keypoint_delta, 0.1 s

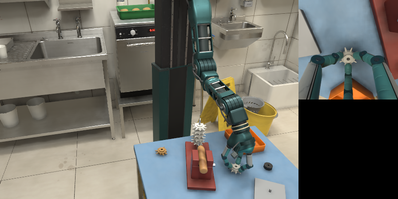R 319 704 701, 0 100 0, -47 0 89, 28, tips 0 -22 153, 19 11 152, -19 11 152. Base. Camera 1591, -1 50 86, 100 2 0

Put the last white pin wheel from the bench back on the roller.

R500500500502500496498500504t500499500i500500500m500500500 B500500500
